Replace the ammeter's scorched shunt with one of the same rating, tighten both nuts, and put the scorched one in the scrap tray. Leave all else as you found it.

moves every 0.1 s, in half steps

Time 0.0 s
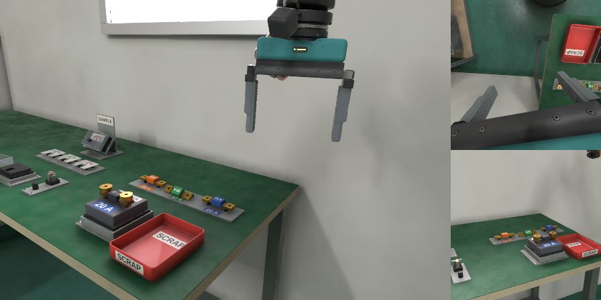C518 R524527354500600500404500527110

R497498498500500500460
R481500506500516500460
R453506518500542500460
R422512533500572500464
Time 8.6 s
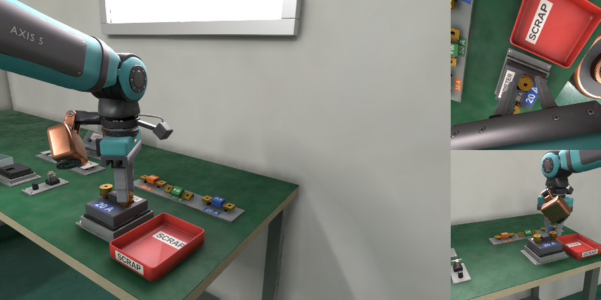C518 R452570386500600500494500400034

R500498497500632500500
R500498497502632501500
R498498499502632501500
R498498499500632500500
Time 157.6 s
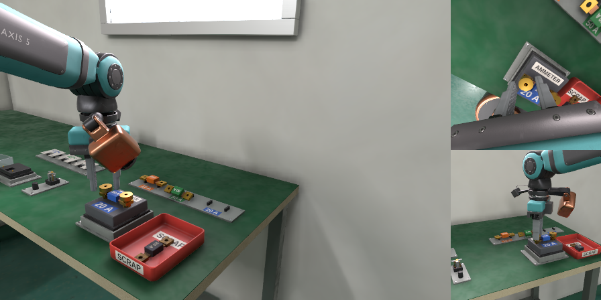C518 R438571395500600500597500525034

R500496500500454500500
R500496500500410500500
R500496497500378500500
R500498497500370500500
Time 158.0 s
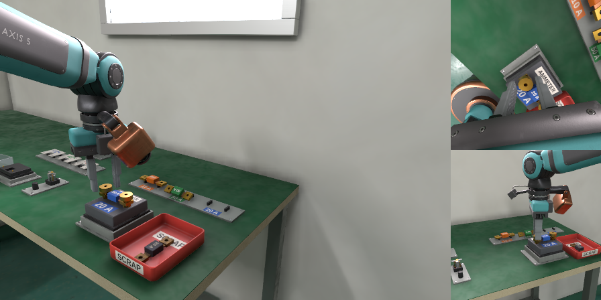C518 R438570395500600499576500565034

R500498497500368500500
R500498497502368501500
R500498497502368501500
R500498497502368501500
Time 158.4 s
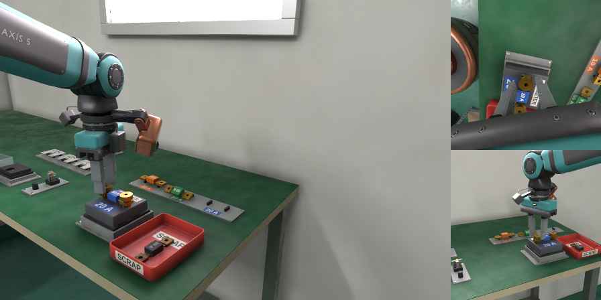C518 R438570395500600500503500600034

R500498500500368500500
R500498500500368500500
R500496500500368500500
R500496497502368501500
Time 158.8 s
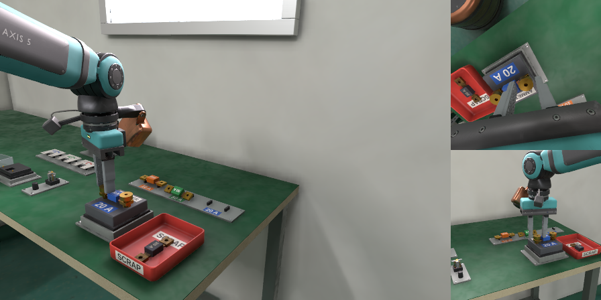C518 R438571395500600499427501569034

R500496497502368501500
R500498497502370501500
R498498499500370500500
R498498499500368500500
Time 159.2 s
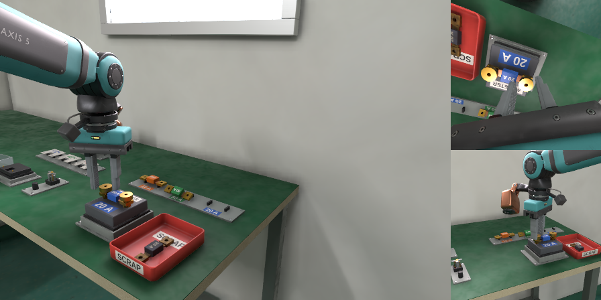C518 R438570395500600500400500493034

R501498498500368500500
R501498498500368500500
R501498498500368500500
R498498499500368500500
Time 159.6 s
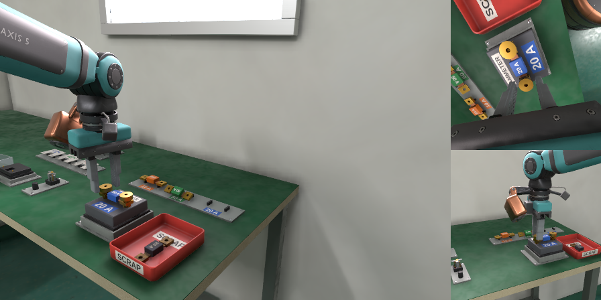C518 R438570395500600500431500428034

R498498499500368500500
R500496497500374500500
R500496497499402502500
R500498497499436502500
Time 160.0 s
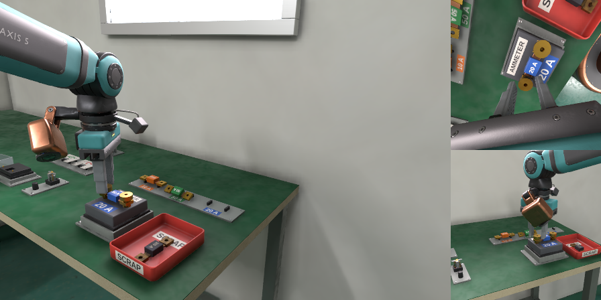C518 R438570395500600501512501401034

R500498500500470500500
hold
hold
R500498497500500500466
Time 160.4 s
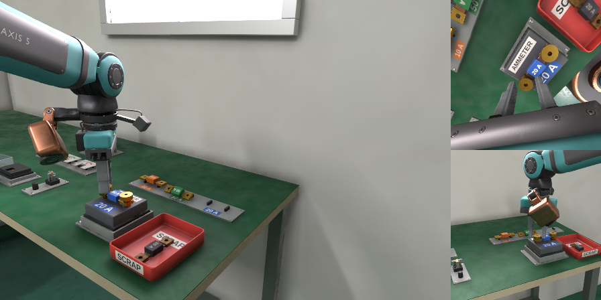C518 R438570395500600500525500403034

hold
hold
hold
R500498497500508500500
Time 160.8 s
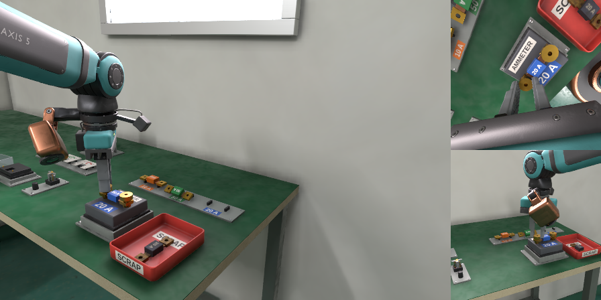C518 R438570395500600500525500403023

R500498497500542500500
R500498497500580500500
R500498497500608500500
R500498497500616500500
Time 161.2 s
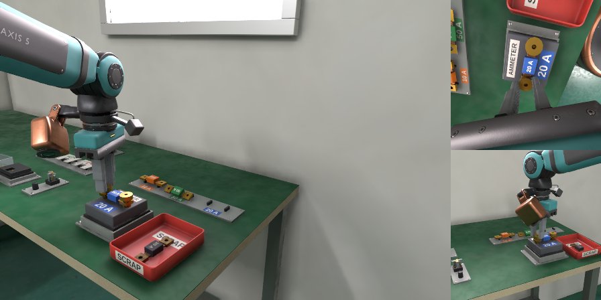C518 R438570395500600500476500403023

R500498497500618500500
R500498497500616500500
R500498497500618500500
R500498497500618500500
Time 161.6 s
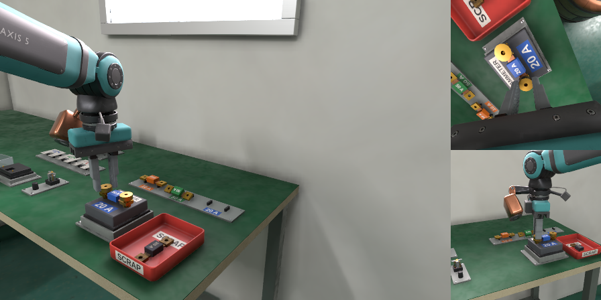C518 R438570395500600500422500438023

R500498497500618500500
R500498497500616500500
R500498497500616500500
R500498497500616500500
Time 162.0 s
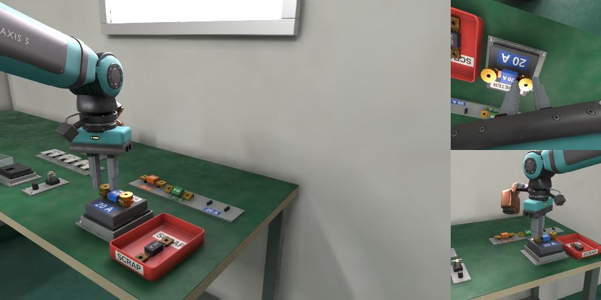C518 R438570395500600500401500516023

R500498497500618500500
R501498498500618500500
R501498498500618500500
R501498498500616500500
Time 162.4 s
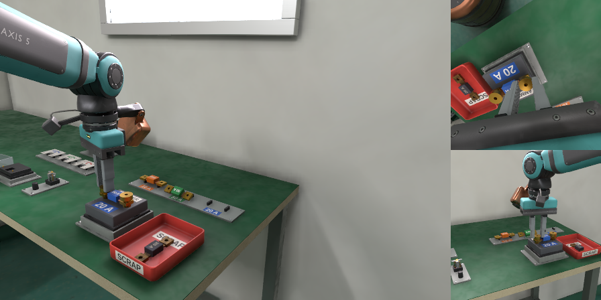C518 R438570395500600500439500579023

R500498497500616500500
R500498497500618500500
R500498497500618500500
R500498497500618500500
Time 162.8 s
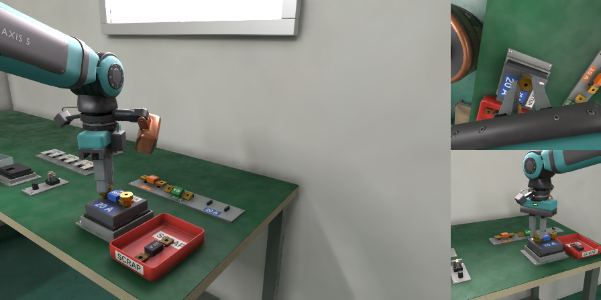C518 R438570395500600500507500600023

R500498497500618500500
R500498497500620500500
R500498497498620499500
R500498497498620499500
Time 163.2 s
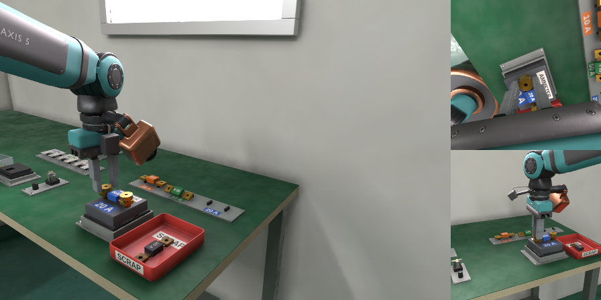C518 R438570395500600500573500569025

R500498497499620502500
R500498497500612500500
R500498497499578502500
hold
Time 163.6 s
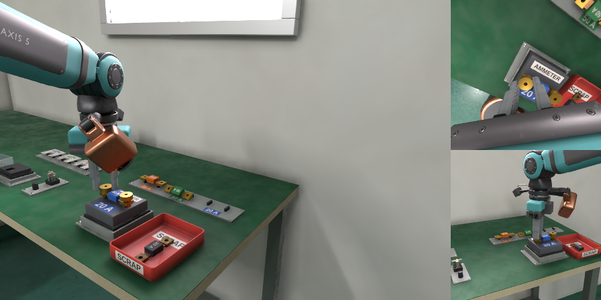C518 R438570395500600500599500515025

hold
R498498499500502500500
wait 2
R498498499500502500514
hold
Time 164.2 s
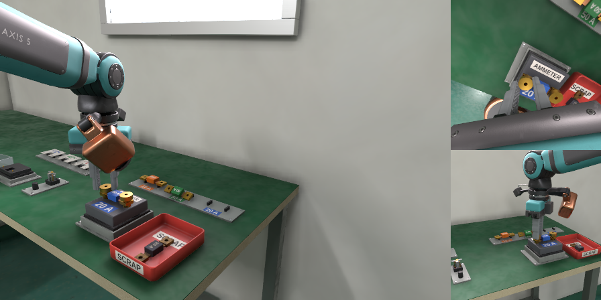C518 R438570395500600500599500513026

hold
hold
R501494498
R501470498504500498500
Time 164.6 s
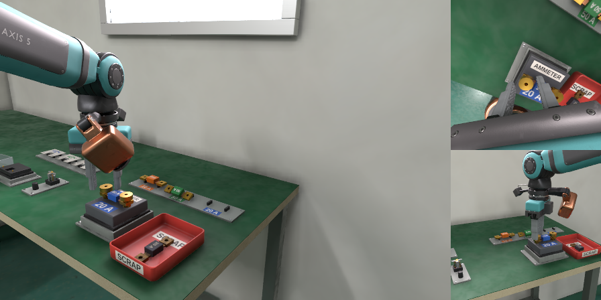C518 R438570395500600500599500513039

R500444497510500497500
R497420490521500495500
R494414484530500492500
R493410475539500491500
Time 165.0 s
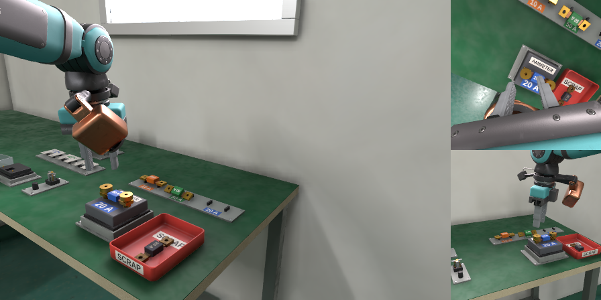C518 R438557393503599513599495512039

R491414469540500489540
R493422468537500490540
R493436473530500492540
R497460483518500496538
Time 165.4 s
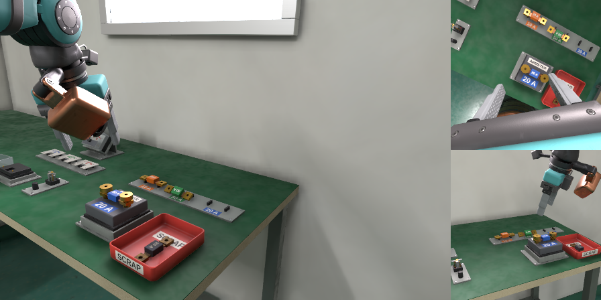C518 R437544389509594533599487511080

hold
hold
hold
hold
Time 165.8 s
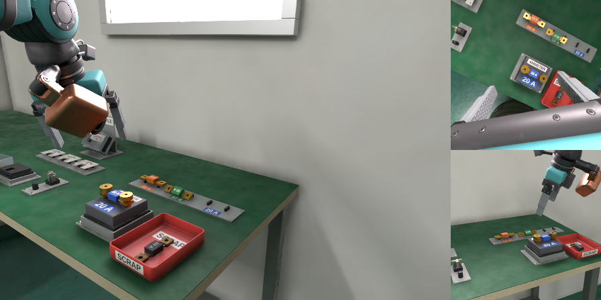C518 R437542388509593536599486510110

hold
hold
hold
hold
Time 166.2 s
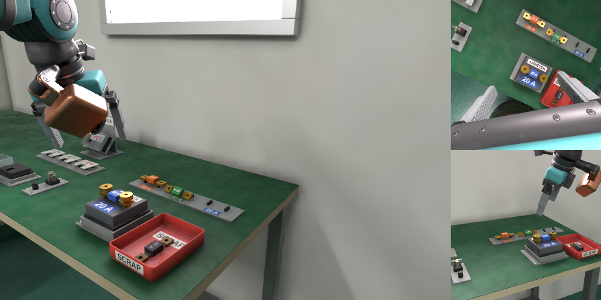C518 R437542388509593536599486510110

hold
hold
hold
hold
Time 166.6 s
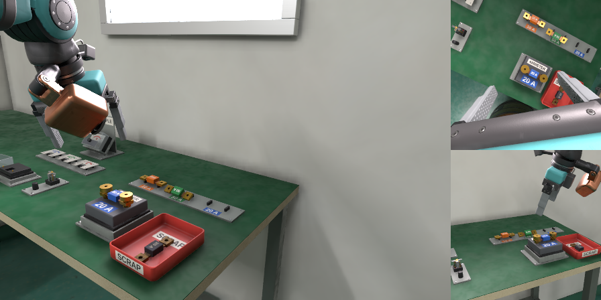C518 R437542388509593536599486510110

done
